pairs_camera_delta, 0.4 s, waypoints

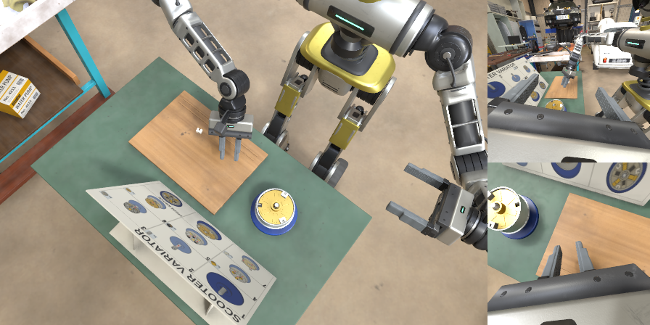R -39 -21 1021, -7 79 61, -99 -10 2, 28. L 317 50 745, -83 -50 26, 54 -60 59, 110. Base. Camera 1002, 3 -39 -92

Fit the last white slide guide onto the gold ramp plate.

R: position x=-90 y=-93 z=+54 rotation rx=-0.7 ry=+7.0 rz=+17.3 | L: position x=+0 y=-1 z=-1 rotation rx=-0.1 ry=-0.1 rz=+0.0
